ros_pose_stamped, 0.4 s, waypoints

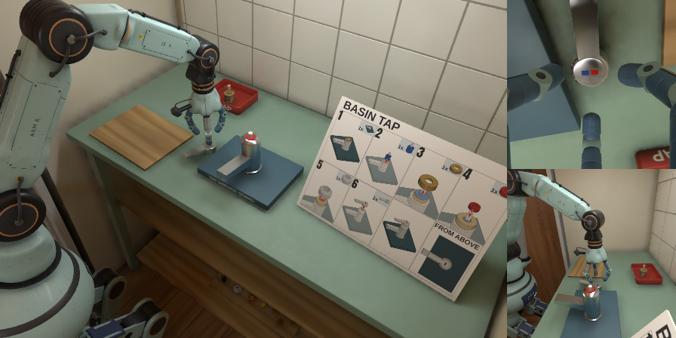R 482 -86 67, 0 -1 -100, 69 73 -1, 52, tips 0 -34 146, 29 17 147, -29 17 147. Base. Camera -186 -751 823, 58 43 -69, 60 -80 0
pose: {position: {x: 0.4824, y: -0.0863, z: 0.0668}, orientation: {x: -0.370, y: -0.929, z: 0.004, w: 0.000}}
gripper: {position: 0.0518}
thumb: {thumb_x: 0.0000, thumb_y: -0.0342, thumb_z: 0.1464}
index: {index_x: 0.0293, index_y: 0.0168, index_z: 0.1469}
middle: {middle_x: -0.0291, middle_y: 0.0170, middle_z: 0.1466}
base: {forward: 0.0000, left: 0.0000, turn_left: 0.000}

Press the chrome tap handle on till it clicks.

pose: {position: {x: 0.4827, y: -0.0863, z: 0.0568}, orientation: {x: -0.370, y: -0.929, z: 0.003, w: 0.000}}
gripper: {position: 0.0513}
index: {index_x: 0.0292, index_y: 0.0166, index_z: 0.1470}
middle: {middle_x: -0.0286, middle_y: 0.0170, middle_z: 0.1459}
